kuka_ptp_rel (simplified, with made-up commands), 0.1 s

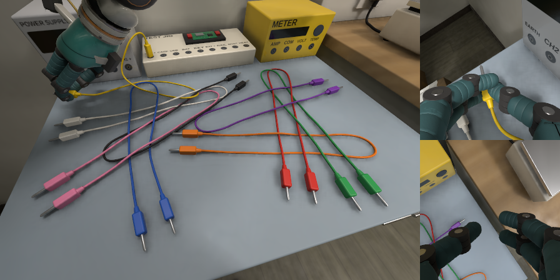R joints 65 81 -45 108 -105 104 -22, 451 -420 233, 15 -32 -94, -51 -84 20, 18, tips 0 -18 145, 12 18 147, -12 17 147. L joints 96 18 -114 68 -101 92 35, 516 170 43, 17 72 -67, 81 -49 -31, 0, tips 0 6 144, 12 1 143, -12 -14 148. Torso joints 487. Base. Head -15 52. Camera 181 -19 236, 59 -15 -79, -25 -97 0

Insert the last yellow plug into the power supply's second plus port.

R: GRIP(18.3)
L: PTP_REL {A1 0.34, A2 0.30, A3 0.11, A4 0.49, A5 0.14, A6 0.19, A7 0.04}
